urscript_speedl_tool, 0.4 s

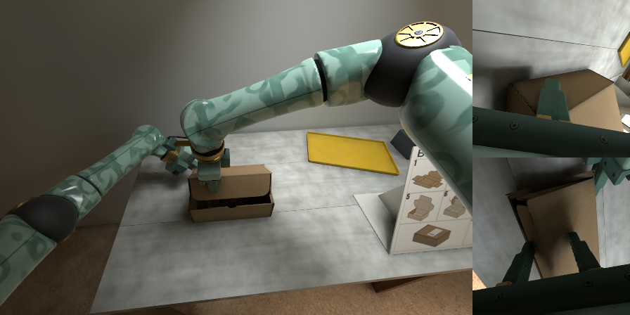R -61 402 311, -1 99 16, -7 -16 99, 52. L -111 509 426, 70 72 3, 71 -69 10, 0. Base. Head -6 46. Camera 556, 0 72 70, 100 0 0

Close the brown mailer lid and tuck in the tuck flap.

speedl(in_tool([0.001, -0.023, 0.049, -0.20, 0.00, -0.02]), a=5) # right
rq_move(136) # right
speedl(in_tool([0.000, 0.000, 0.000, 0.00, 0.00, 0.00]), a=5) # left
rq_move(255) # left
set_base([0.000, 0.000, 0.000])
set_head([0.00, 0.00])
